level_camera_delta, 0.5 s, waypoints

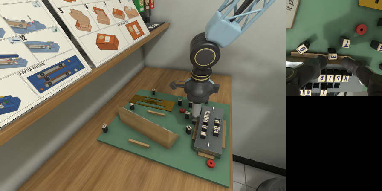R 183 432 489, 5 99 14, 31 -15 94, 26, tips 0 -25 176, 30 123 159, 0 23 178, -30 122 160. Camera 511, -4 56 83, 100 8 0

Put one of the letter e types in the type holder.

R500529499501499501501t500500500i500502498m500500500r500504496
